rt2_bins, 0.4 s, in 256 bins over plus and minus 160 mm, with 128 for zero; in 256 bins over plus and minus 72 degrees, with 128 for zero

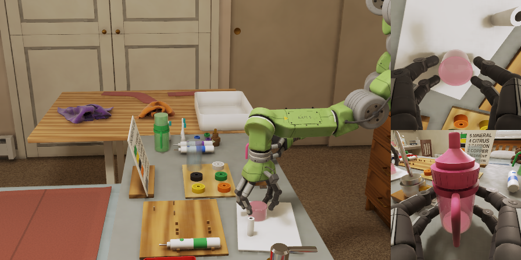R 472 -66 854, 71 69 -15, 70 -72 1, 53, tips 18 -34 146, 18 34 146, -18 34 146, -18 -34 146. L 453 343 845, 0 0 -100, 85 53 0, 53, tips 18 34 146, 18 -34 146, -18 -35 146, -18 34 146. Base. Camera 407 1533 1517, 18 -92 -35, -98 -19 0

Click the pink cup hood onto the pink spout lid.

0 128 128 128 128 128 128 180 128 128 128 128 128 128 128 128 128 128 128 128 128 128 124 128 128 128 203 128 118 127 128 140 126 128 140 126 128 115 126 128 128 128
